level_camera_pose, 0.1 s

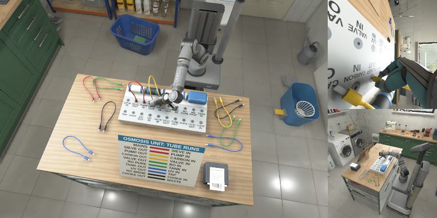R -50 1121 615, -21 81 55, -93 0 -37, 2, tips 11 28 104, 13 48 105, 6 38 53. Base. Camera 1191, 2 89 45, 100 -2 0
R488780404479581555407500463002t500500500i500500500m500500500 B500500500

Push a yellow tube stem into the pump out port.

R488781404479581555407500463000t505527487i506473485
